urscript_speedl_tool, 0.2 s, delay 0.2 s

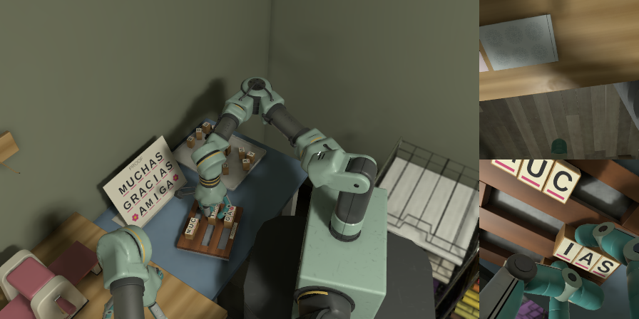R -87 1101 791, -1 100 -9, 29 9 95, 35, tips 0 27 106, 22 12 147, -21 12 147. L -203 913 411, 0 100 0, 23 0 97, 142, tips 0 82 147, 71 -41 147, -71 -41 147. Base. Camera 1161, 0 73 68, 100 0 0

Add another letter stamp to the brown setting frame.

speedl(in_tool([0.036, 0.152, -0.032, -0.08, 0.06, 0.86]), a=5) # right
rq_move(192) # right
set_thumb([0.000, 0.000, 0.000]) # right
set_index([0.000, 0.000, 0.000]) # right
set_middle([0.000, 0.000, 0.000]) # right
speedl(in_tool([0.000, 0.000, 0.000, 0.00, 0.00, 0.00]), a=5) # left
rq_move(0) # left
set_thumb([0.000, 0.000, 0.000]) # left
set_index([0.000, 0.000, 0.000]) # left
set_middle([0.000, 0.000, 0.000]) # left
set_base([0.000, 0.000, 0.00])
